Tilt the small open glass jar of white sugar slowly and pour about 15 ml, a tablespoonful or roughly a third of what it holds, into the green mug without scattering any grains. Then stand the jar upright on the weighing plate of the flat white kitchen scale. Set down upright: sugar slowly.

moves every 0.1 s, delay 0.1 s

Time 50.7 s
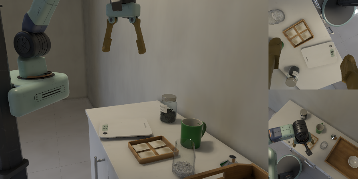C516 R495518411500600500408500540100e447466425

hold
R500503500
R500510500e500509500
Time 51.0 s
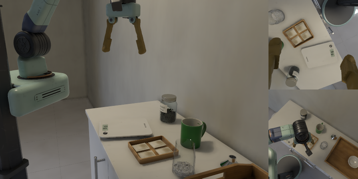C516 R495519411500600500408500540100e446466424

R500518500e500518500
R500522500e500522500
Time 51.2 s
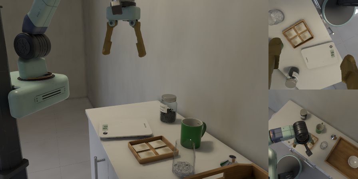C516 R495522411500600500408500540100e446469424

R500522500e500521500
R500520500e500521500
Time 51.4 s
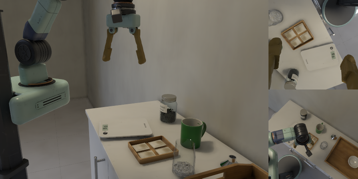C516 R495527411500600500408500540100e446474424

R500513500e500517500
hold
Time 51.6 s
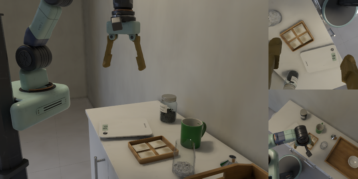C516 R495531411500600500408500540100e447478424

hold
hold
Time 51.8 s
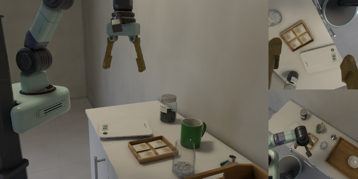C516 R495530411500600500408500540100e447478424

hold
hold
R501502500498498500500
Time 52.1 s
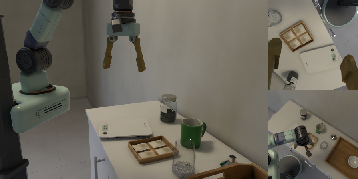C516 R495531411500600500408500540100e447478424

R503504500496496499500
R505508500492493497500
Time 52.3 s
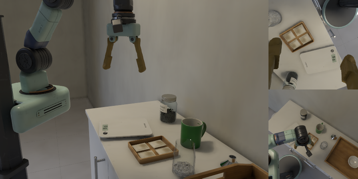C516 R496531411501600497407502537100e446478425

R507512499489489497500
R511517499487487497500
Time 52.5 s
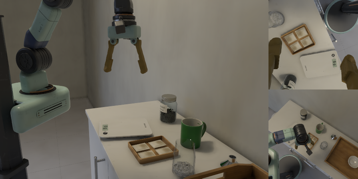C516 R497534410503599490405506529100e445477427

R514521500487487496500
R516525500487487496500
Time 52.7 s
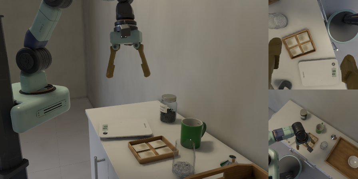C516 R500539410507598480402511519100e445477429

R516527499487487496500
R517527499486487495500
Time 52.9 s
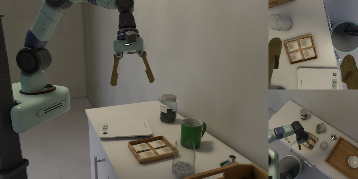C516 R504544410512595472401515508100e447478430

R517527499486487495500
R517527500487487496500
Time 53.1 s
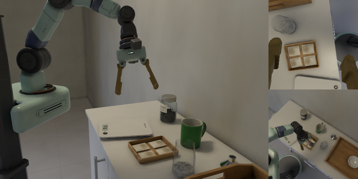C516 R507550410519591463402519497100e448479432

R517527500487487496500
R518527500486487496500
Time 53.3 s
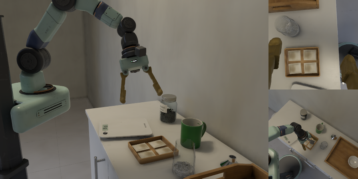C516 R511556410525587457403520486100e451481433

R518527500486487496500
R517527500487487496500
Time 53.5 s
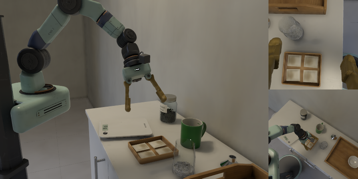C516 R515562410531581451406521474100e455484435

R517527500487486495500
R517527500487486495500
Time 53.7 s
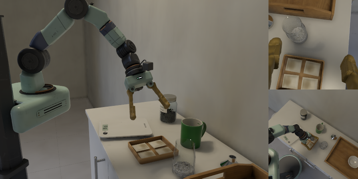C516 R518568410539575447410520463100e459488437

R516527500486487496500
R515526498486487496500
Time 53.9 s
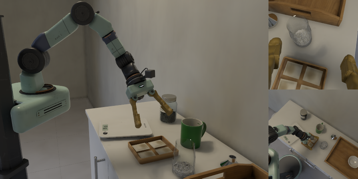C516 R521574410546569444414518452100e464493439

R514525498487487495500
R512522498487487495500
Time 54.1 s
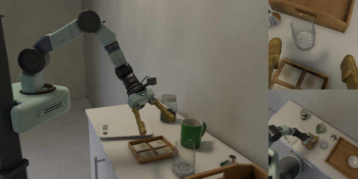C516 R524579410553562442420515442100e468499440

R510519498486486495500
R508516498486486495500
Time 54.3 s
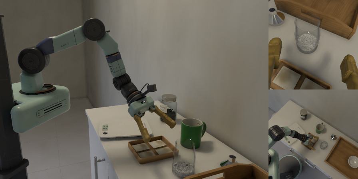C516 R526584410561554442427511433100e471505440

R506514498487487496500
R505510498489489496500
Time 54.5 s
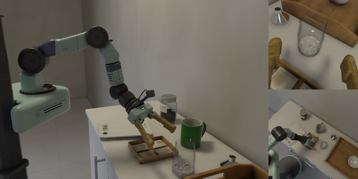C516 R528587409568546443434506425100e473511440

R503508499491490497500
R502505499493493498500
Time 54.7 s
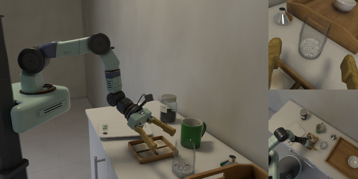C516 R529589409574540446440503420100e474515439

R501503499496496499500
hold
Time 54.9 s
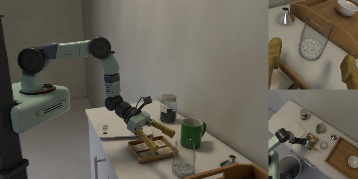C516 R529589409576538447442500418100e474517439

hold
hold
R504502497
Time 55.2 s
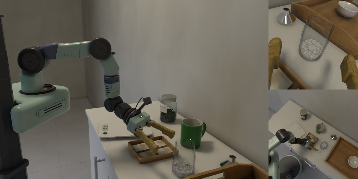C516 R529589409576538447443500418100e474517439

R508505494
R514508489
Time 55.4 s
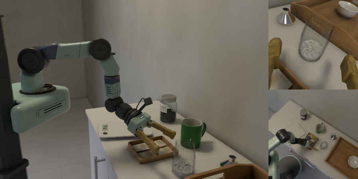C516 R531591408576538447443500418100e475518438

R519510485
R522512483
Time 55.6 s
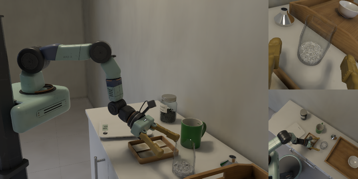C516 R535593404576538447442500418100e475522435

R522513483
R519511485
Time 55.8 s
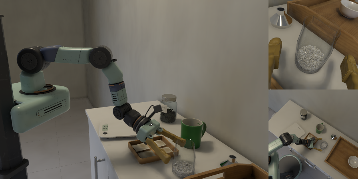C516 R540596401576538447442500418100e475526432

R515508488
R510506492
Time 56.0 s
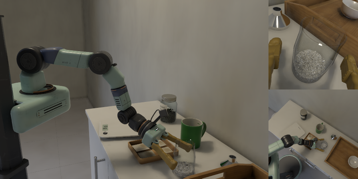C516 R543597398576538447442500418100e475530430

R506504496
R503501498
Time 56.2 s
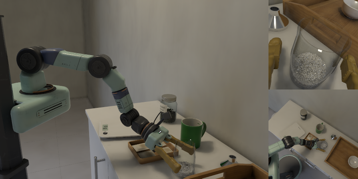C516 R544598397576538447443500418100e475531429

hold
R500500500
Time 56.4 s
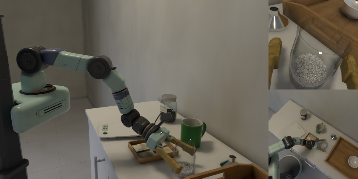C516 R545598397576538447443500418100e475531429

hold
R500500500499500500460
R500500500499500500460
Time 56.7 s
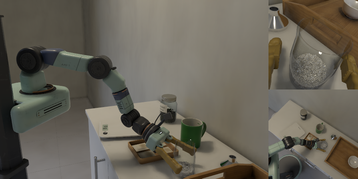C516 R545598397576538447443500418100e475532429

R500500500500500500460
hold
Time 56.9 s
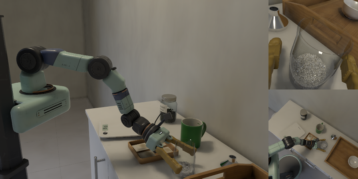C516 R545598397576537447443500418100e475532429

R500500500500500500463
hold
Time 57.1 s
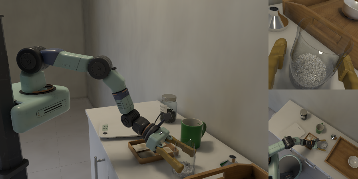C516 R545598397576538447443500418067e475532429

hold
hold
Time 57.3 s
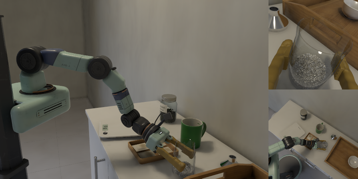C516 R545598397576538447443500418067e475532429

hold
hold
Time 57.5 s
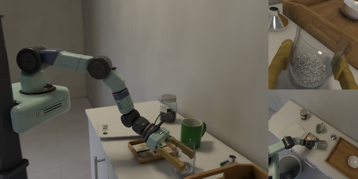C516 R545598397576538447443500418067e475532429

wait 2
R500498500
R500495500
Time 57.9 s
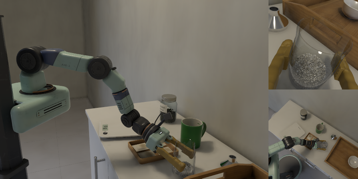C516 R545598397576538447443500418067e475531429

R501489500
R500485501
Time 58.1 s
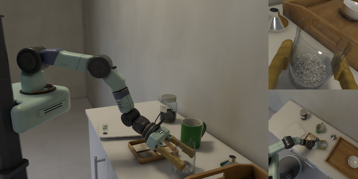C516 R545597397576538447443500418067e475530429

R501480504499499500500
R503477507498498501500
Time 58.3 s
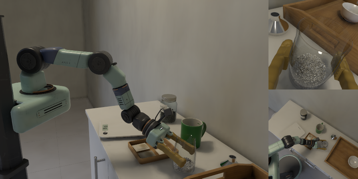C516 R545593397576538447443499418067e475526430

R507477511496496502500
R509479514493494504500
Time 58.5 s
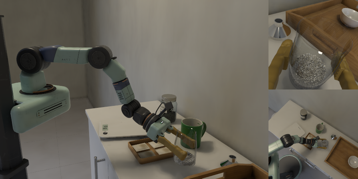C516 R546588400577538448445496416067e475521431

R510483517489492506500
R510487518487490507500
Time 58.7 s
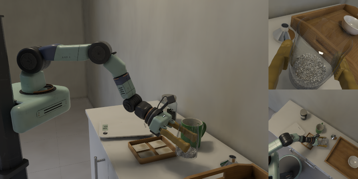C516 R548584403578537450451487414067e475519433

R510489518487489507500
R510489518487489506500
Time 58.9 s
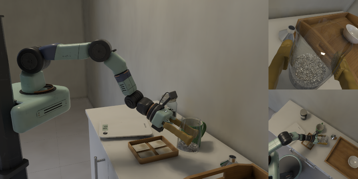C516 R550582407580537452459476412067e475518434

R511489518486489505500
R511490518485489505500
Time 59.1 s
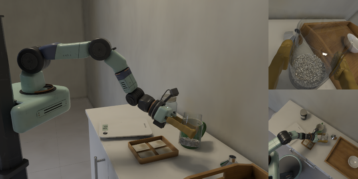C516 R553579411582535455467466412067e475517435

R510490518485489505500
R509490517486489504500
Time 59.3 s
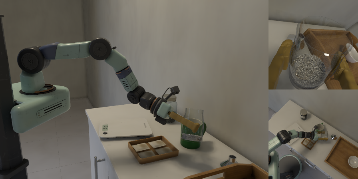C516 R555577415584533458475455414067e474517437

R509490515485489503500
R508491514485490503500
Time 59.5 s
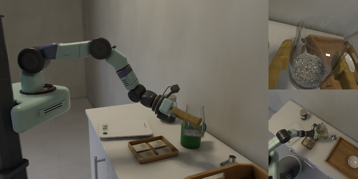C516 R557575418587531461483445418067e474517438

R507493512486491502500
R505494510488492502500
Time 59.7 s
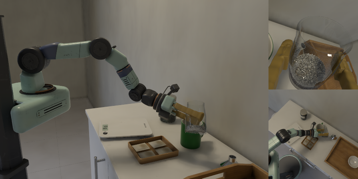C516 R559574421589529464490436424067e474517438

R503495507491494501500
R502497504495497500500
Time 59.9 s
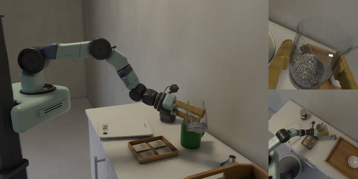C516 R559573422590527466494431428067e474517438

R501498502498499500500
hold
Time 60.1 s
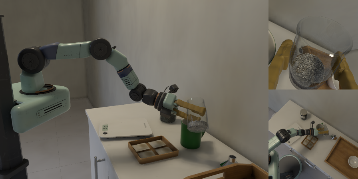C516 R560573423590527467495429429067e474518439

hold
hold
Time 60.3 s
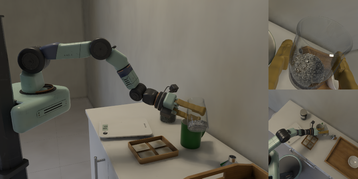C516 R560573423590527467495429429067e474517439

hold
hold
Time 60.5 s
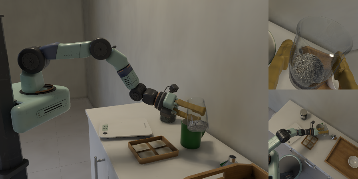C516 R560573423590527467495429429067e474517439

hold
hold
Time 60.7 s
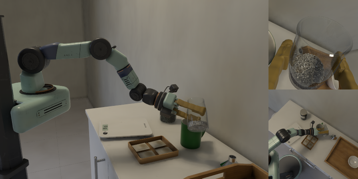C516 R560573423590527467495429429067e474517439

hold
hold
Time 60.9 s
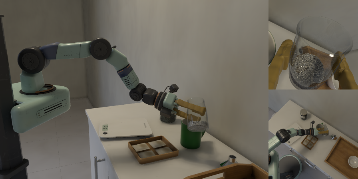C516 R560573423590527467495429429067e474517439

hold
hold
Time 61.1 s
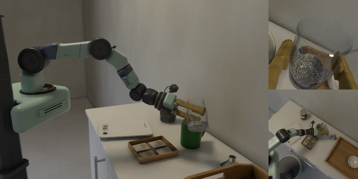C516 R560573423590527467495429429067e474517439

R500500499497499500500
R500500499494498500500
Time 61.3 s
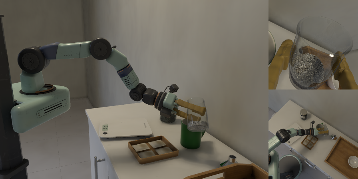C516 R560573423591526467495428430067e474518439

R501499499490498500500
R501499499488497501500
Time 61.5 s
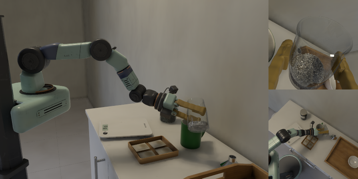C516 R560573422591524467496424435067e475519439

R501499499487497501500
R501499499487498500500
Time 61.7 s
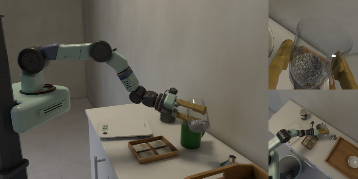C516 R560573422592521467498418443067e475520438

R501499499487498500500
R501500500487498500500
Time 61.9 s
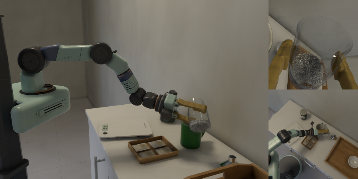C516 R561573422592518466499413451067e475522439

R501499500487498500500
R501499501487498500500
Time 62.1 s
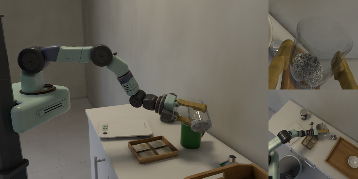C516 R561573422593515466500408460067e475524439

R500498501487498500500
R500497501487498500500
